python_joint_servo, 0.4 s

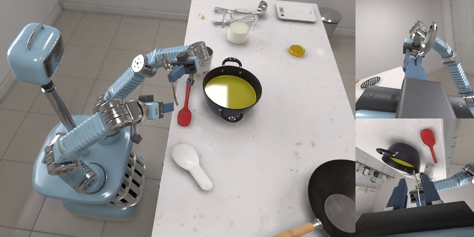R joints -58 8 -33 50 13 84 -61, 444 -82 1121, 49 65 -57, -86 27 -43, 34. L joints 8 36 59 44 48 83 -85, 455 18 1162, -36 -90 23, -88 25 -41, 2. Torso joints 243. Camera 537 -614 1817, -5 57 -82, 99 12 2
right.servo_j([-1.019, 0.132, -0.581, 0.875, 0.223, 1.461, -1.060])
right.gripper.move(0.034)
left.servo_j([0.143, 0.633, 1.028, 0.770, 0.837, 1.440, -1.488])
left.gripper.move(0.002)
torso.move(0.243)

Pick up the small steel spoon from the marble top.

right.servo_j([-0.995, 0.125, -0.556, 0.970, 0.298, 1.342, -1.190])
left.servo_j([0.137, 0.639, 1.029, 0.768, 0.839, 1.439, -1.489])
left.gripper.move(0.000)
